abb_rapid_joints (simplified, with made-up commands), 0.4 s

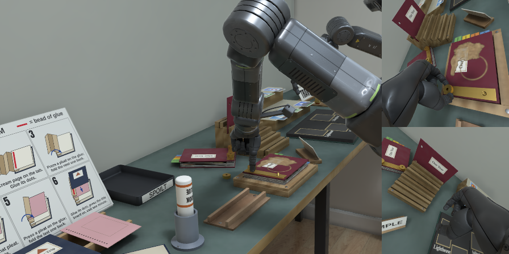R joints 108 77 -71 122 -100 86 -135, 455 -328 193, 0 0 -100, 100 0 0, 20, tips 15 22 124, 15 71 125, 6 43 74, -10 40 66, -22 39 60. L joints 145 23 -146 118 109 -10 15, 457 52 61, 1 0 -100, -54 84 0, 9, tips 15 -30 124, 16 -63 125, 6 -45 63, -10 -43 56, -22 -41 51. Torso joints 179. Base. Camera -94 1082 495, 57 -78 -26, -82 -57 -6
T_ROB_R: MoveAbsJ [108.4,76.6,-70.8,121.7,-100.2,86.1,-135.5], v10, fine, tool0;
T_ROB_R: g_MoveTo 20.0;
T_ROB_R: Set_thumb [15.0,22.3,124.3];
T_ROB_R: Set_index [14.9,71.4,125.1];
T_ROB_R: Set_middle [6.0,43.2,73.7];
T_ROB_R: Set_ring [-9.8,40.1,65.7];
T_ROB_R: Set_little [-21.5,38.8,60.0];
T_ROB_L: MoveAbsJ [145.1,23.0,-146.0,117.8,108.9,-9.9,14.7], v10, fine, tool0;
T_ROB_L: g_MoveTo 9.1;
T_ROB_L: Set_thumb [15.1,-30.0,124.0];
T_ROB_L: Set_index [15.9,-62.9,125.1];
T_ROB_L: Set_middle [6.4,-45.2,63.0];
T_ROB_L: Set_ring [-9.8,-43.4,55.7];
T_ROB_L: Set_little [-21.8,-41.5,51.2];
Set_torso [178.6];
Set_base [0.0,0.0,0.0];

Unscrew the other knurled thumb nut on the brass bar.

T_ROB_R: MoveAbsJ [108.5,76.5,-70.7,121.7,-100.1,86.3,-135.4], v10, fine, tool0;
T_ROB_R: g_MoveTo 19.9;
T_ROB_R: Set_thumb [15.2,22.2,124.3];
T_ROB_R: Set_index [14.7,70.6,125.0];
T_ROB_R: Set_middle [5.8,43.6,73.8];
T_ROB_R: Set_ring [-9.8,40.7,65.5];
T_ROB_R: Set_little [-21.3,38.8,60.1];
T_ROB_L: MoveAbsJ [145.3,23.2,-143.6,121.2,73.5,-16.6,60.4], v40, fine, tool0;
T_ROB_L: g_MoveTo 0.0;
T_ROB_L: Set_thumb [17.3,-36.0,123.0];
T_ROB_L: Set_index [15.7,-56.5,123.4];
T_ROB_L: Set_middle [6.4,-45.3,63.1];
T_ROB_L: Set_ring [-9.9,-43.6,55.5];
T_ROB_L: Set_little [-21.4,-41.5,51.2];
Set_torso [177.5];
